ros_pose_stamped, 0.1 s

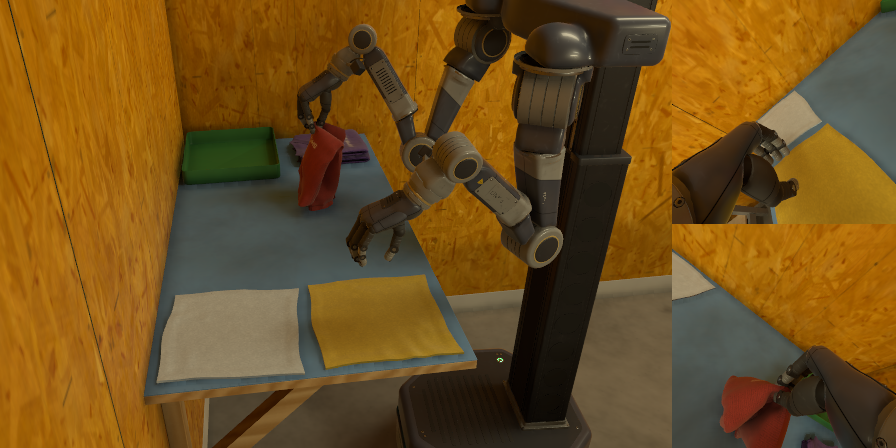R 474 -206 1013, 3 0 -100, 100 9 3, 0, tips 15 38 125, 22 51 126, 5 50 126, -13 47 122, -28 49 109. L 378 260 944, 9 0 -100, -100 0 -9, 35, tips 15 -22 124, 21 -72 126, 4 -72 126, -13 -72 121, -28 -74 109. Base. Camera 505 1215 1564, -5 -86 -50, -100 6 -1
right_pose: {position: {x: 0.4735, y: -0.2063, z: 1.0131}, orientation: {x: 0.676, y: 0.737, z: 0.009, w: 0.010}}
right_gripper: {position: 0.0000}
right_thumb: {thumb_x: 0.0148, thumb_y: 0.0384, thumb_z: 0.1251}
right_index: {index_x: 0.0217, index_y: 0.0510, index_z: 0.1259}
right_middle: {middle_x: 0.0047, middle_y: 0.0504, middle_z: 0.1259}
right_ring: {ring_x: -0.0128, ring_y: 0.0469, ring_z: 0.1220}
right_little: {little_x: -0.0280, little_y: 0.0490, little_z: 0.1091}
left_pose: {position: {x: 0.3779, y: 0.2596, z: 0.9436}, orientation: {x: -0.706, y: 0.707, z: -0.032, w: 0.031}}
left_gripper: {position: 0.0351}
left_thumb: {thumb_x: 0.0150, thumb_y: -0.0219, thumb_z: 0.1243}
left_index: {index_x: 0.0210, index_y: -0.0720, index_z: 0.1257}
left_middle: {middle_x: 0.0038, middle_y: -0.0721, middle_z: 0.1255}
left_ring: {ring_x: -0.0127, ring_y: -0.0722, ring_z: 0.1214}
left_little: {little_x: -0.0277, little_y: -0.0740, little_z: 0.1092}
base: {forward: 0.0000, left: 0.0000, turn_left: 0.000}

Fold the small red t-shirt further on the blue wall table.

right_pose: {position: {x: 0.4949, y: -0.2045, z: 1.0065}, orientation: {x: 0.676, y: 0.737, z: -0.011, w: -0.008}}
right_thumb: {thumb_x: 0.0189, thumb_y: 0.0735, thumb_z: 0.1077}
right_index: {index_x: 0.0191, index_y: 0.0297, index_z: 0.1158}
right_middle: {middle_x: 0.0050, middle_y: 0.0399, middle_z: 0.1202}
right_ring: {ring_x: -0.0128, ring_y: 0.0475, ring_z: 0.1219}
right_little: {little_x: -0.0278, little_y: 0.0498, little_z: 0.1090}
left_pose: {position: {x: 0.3777, y: 0.2596, z: 0.9436}, orientation: {x: -0.706, y: 0.707, z: -0.032, w: 0.031}}
left_gripper: {position: 0.0354}
left_thumb: {thumb_x: 0.0153, thumb_y: -0.0221, thumb_z: 0.1243}
left_middle: {middle_x: 0.0038, middle_y: -0.0715, middle_z: 0.1255}
left_ring: {ring_x: -0.0127, ring_y: -0.0720, ring_z: 0.1213}
left_little: {little_x: -0.0277, little_y: -0.0742, little_z: 0.1092}
